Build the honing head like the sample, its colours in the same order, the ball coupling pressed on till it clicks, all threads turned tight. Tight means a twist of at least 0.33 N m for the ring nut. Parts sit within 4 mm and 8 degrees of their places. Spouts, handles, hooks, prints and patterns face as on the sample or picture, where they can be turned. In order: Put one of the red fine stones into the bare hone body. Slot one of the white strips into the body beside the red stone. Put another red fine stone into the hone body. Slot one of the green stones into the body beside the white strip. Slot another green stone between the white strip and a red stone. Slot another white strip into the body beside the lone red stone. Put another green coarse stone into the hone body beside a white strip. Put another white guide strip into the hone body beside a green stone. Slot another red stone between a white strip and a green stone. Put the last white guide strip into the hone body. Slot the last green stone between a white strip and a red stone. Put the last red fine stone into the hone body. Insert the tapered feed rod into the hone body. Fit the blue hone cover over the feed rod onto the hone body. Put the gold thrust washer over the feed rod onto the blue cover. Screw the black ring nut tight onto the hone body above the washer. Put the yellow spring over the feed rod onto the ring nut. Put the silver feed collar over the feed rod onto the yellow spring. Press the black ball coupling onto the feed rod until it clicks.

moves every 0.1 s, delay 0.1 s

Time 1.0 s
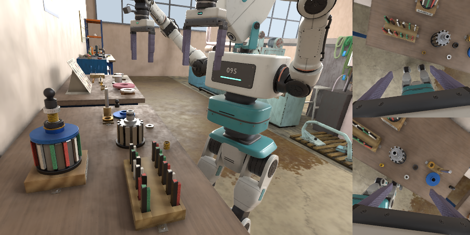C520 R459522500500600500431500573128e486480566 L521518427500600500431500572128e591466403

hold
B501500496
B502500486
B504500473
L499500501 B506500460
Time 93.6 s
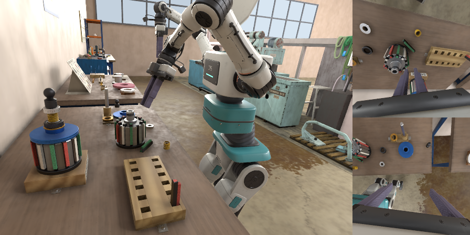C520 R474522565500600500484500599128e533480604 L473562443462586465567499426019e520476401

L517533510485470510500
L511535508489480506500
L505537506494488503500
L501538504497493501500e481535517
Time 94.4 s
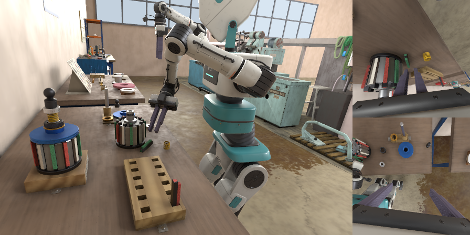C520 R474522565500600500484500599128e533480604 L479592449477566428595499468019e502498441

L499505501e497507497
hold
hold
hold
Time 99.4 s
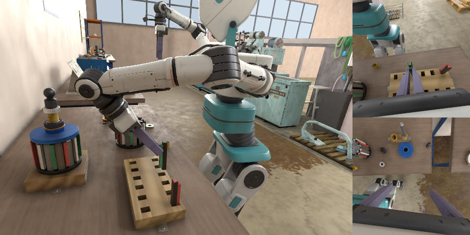C520 R474522565500600500484500599128e533480604 L492579385561576524536501407009e526512367

L500507499
hold
hold
L499500501
hold
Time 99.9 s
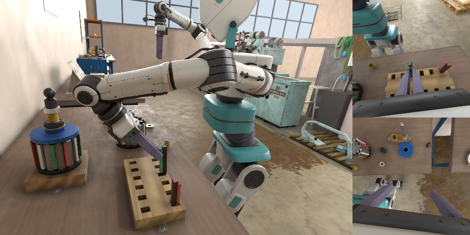C520 R474522565500600500484500599128e533480604 L492581384562575523535500406009e524514368

L499500500
L498500499
L497502499
L498504500
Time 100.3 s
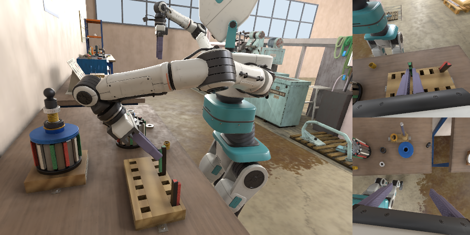C520 R474522565500600500484500599128e533480604 L492581384562575523535500406009e523514369

L500504500
L502503501
L503504501
L502504500
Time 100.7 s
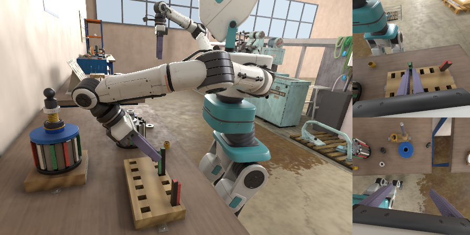C520 R474522565500600500484500599128e533480604 L491583385562575522535500406009e523515368

L501505500
L500509500
L500510500
L501508500
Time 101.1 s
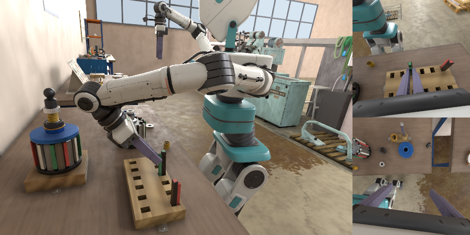C520 R474522565500600500484500599128e533480604 L492586384561576523535500406009e523516368

L501505500
hold
L500502500500500499500
hold
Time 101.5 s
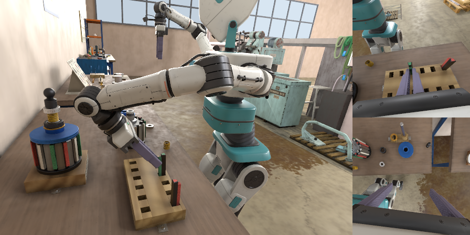C520 R474522565500600500484500599128e533480604 L492588384562575522535500406009e522517369

hold
L501502501500500500518
hold
hold
hold
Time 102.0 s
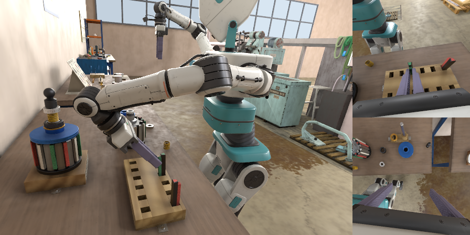C520 R474522565500600500484500599128e533480604 L491588385562575522534499406009e522518369

hold
hold
L500498500
L500492500
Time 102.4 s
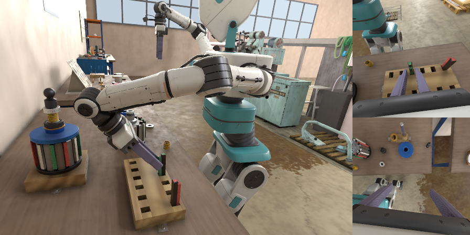C520 R474522565500600500484500599128e533480604 L492589385562575522534500406027e522518369

L500481500
L500468500
L500461500500499501500e505475502
L500462501499496502500e508469503
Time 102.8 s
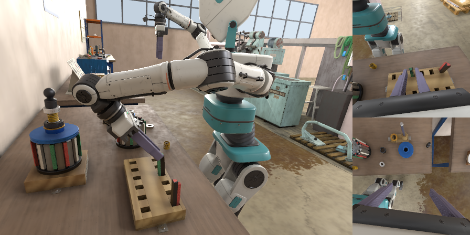C520 R474522565500600500484500599128e533480604 L492576385562575523535500406027e524511369

L500468502498489504500e515473497
L501480504495477509500e534480483
L501494504491467512500e552493472
L502505504487459513500e562510467
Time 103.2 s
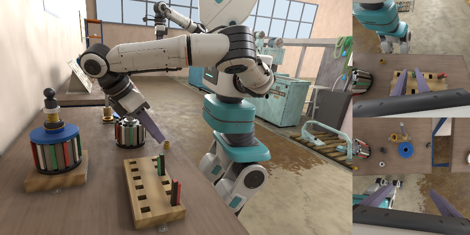C520 R474522565500600500484500599128e533480604 L492567386546583532557499418027e532502366

L500510503483454513500e564519471
L501512501481452511500e557518480
L503513500480453507500e541517488
L505512499480455502500e520515494
